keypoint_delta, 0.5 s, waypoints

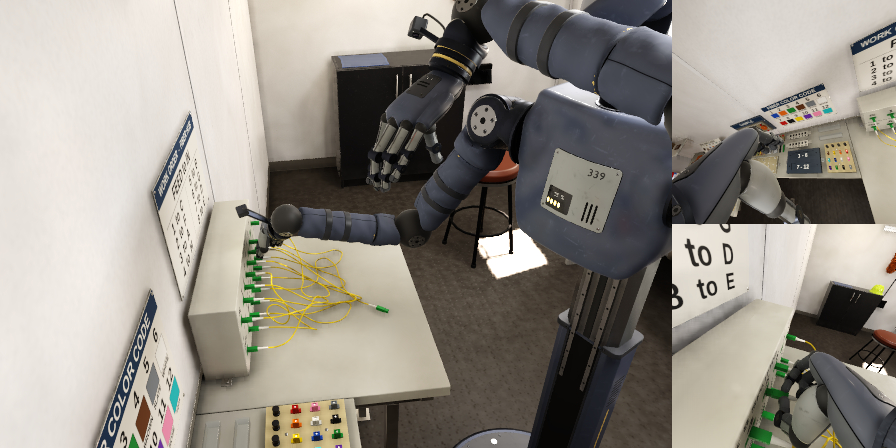R -242 755 1081, -44 90 3, -3 -4 100, 0, tips 16 36 106, 19 56 109, 6 45 63, -10 43 56, -22 42 51. L 88 316 657, 0 100 0, 84 0 54, 96, tips 15 12 123, 21 -106 124, 4 -106 125, -13 -107 122, -28 -104 102. Base. Camera 1787, -2 53 85, 100 5 0

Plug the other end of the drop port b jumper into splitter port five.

R494500498500501497500501506t503519488i504481486m500499501r500500500l501499501 L500500500 B500500500
